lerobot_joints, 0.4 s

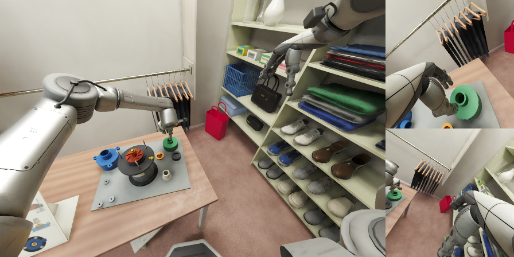R joints 64 84 -17 113 -94 100 -138, 500 -325 527, 0 0 -100, 100 0 0, 104, tips 9 -10 133, 25 112 135, 7 113 135, -11 113 131. L joints 93 27 -108 71 -114 60 -78, 719 63 121, -1 0 -100, -91 -41 1, 47, tips 13 -19 134, 26 -82 135, 7 -82 135, -11 -43 71. Torso joints 765. Base. Camera 139 -14 699, 73 -10 -68, -13 -99 0
{"right_j1.pos": 63.9, "right_j2.pos": 84.3, "right_j3.pos": -17.0, "right_j4.pos": 112.6, "right_j5.pos": -93.6, "right_j6.pos": 100.1, "right_j7.pos": -137.9, "right_grip.pos": 100, "right_thumb_x.pos": 8.8, "right_thumb_y.pos": -10.0, "right_thumb_z.pos": 133.1, "right_index_x.pos": 24.9, "right_index_y.pos": 112.2, "right_index_z.pos": 134.9, "right_middle_x.pos": 6.5, "right_middle_y.pos": 112.7, "right_middle_z.pos": 135.3, "right_ring_x.pos": -11.4, "right_ring_y.pos": 113.1, "right_ring_z.pos": 131.3, "left_j1.pos": 93.0, "left_j2.pos": 27.2, "left_j3.pos": -108.4, "left_j4.pos": 71.4, "left_j5.pos": -114.0, "left_j6.pos": 60.5, "left_j7.pos": -77.8, "left_grip.pos": 45, "left_thumb_x.pos": 13.4, "left_thumb_y.pos": -19.2, "left_thumb_z.pos": 134.0, "left_index_x.pos": 25.6, "left_index_y.pos": -82.4, "left_index_z.pos": 135.3, "left_middle_x.pos": 6.8, "left_middle_y.pos": -82.3, "left_middle_z.pos": 135.1, "left_ring_x.pos": -10.7, "left_ring_y.pos": -43.3, "left_ring_z.pos": 71.3, "t1.pos": 764.9, "forward.pos": 0.0, "left.pos": 0.0, "turn_left.pos": 0.0}

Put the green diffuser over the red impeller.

{"right_j1.pos": 63.9, "right_j2.pos": 84.3, "right_j3.pos": -17.0, "right_j4.pos": 112.6, "right_j5.pos": -93.6, "right_j6.pos": 100.0, "right_j7.pos": -137.9, "right_grip.pos": 100, "right_thumb_x.pos": 8.8, "right_thumb_y.pos": -9.9, "right_thumb_z.pos": 133.1, "right_index_x.pos": 24.9, "right_index_y.pos": 112.2, "right_index_z.pos": 134.9, "right_middle_x.pos": 6.5, "right_middle_y.pos": 112.7, "right_middle_z.pos": 135.4, "right_ring_x.pos": -11.4, "right_ring_y.pos": 113.1, "right_ring_z.pos": 131.4, "left_j1.pos": 92.5, "left_j2.pos": 26.9, "left_j3.pos": -108.7, "left_j4.pos": 71.1, "left_j5.pos": -114.9, "left_j6.pos": 60.0, "left_j7.pos": -77.2, "left_grip.pos": 45, "left_thumb_x.pos": 13.1, "left_thumb_y.pos": -19.2, "left_thumb_z.pos": 133.6, "left_index_x.pos": 25.8, "left_index_y.pos": -82.5, "left_index_z.pos": 135.1, "left_middle_x.pos": 6.8, "left_middle_y.pos": -82.7, "left_middle_z.pos": 135.1, "left_ring_x.pos": -10.7, "left_ring_y.pos": -43.2, "left_ring_z.pos": 71.4, "t1.pos": 764.9, "forward.pos": 0.1, "left.pos": 0.0, "turn_left.pos": 0.0}
